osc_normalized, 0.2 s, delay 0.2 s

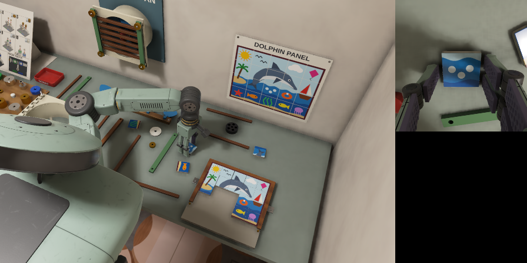R 652 -97 20, 0 0 -100, -97 22 0, 54. Base. Camera -91 -403 1040, 61 23 -76, 39 -92 4

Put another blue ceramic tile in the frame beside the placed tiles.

[0.000, 0.000, 0.000, 0.000, 0.000, 0.000, 0.34, 0.000, 0.000, 0.000]
